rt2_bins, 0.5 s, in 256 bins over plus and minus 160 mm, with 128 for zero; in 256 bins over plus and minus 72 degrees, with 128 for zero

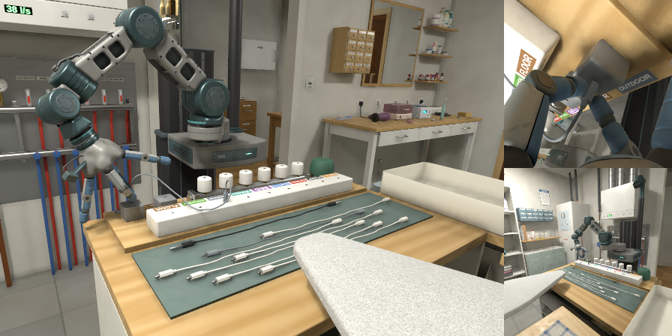R 306 -352 864, 6 53 -85, -99 10 0, 12, tips 0 -15 158, 124 0 139, 0 15 158, -124 0 138. Base. Camera 1155 -541 1180, -80 53 -28, 54 84 4

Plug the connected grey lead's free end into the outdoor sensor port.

0 128 128 128 128 128 128 255 128 133 124 123 128 133 128 119 122 134 128 133 128 128 128
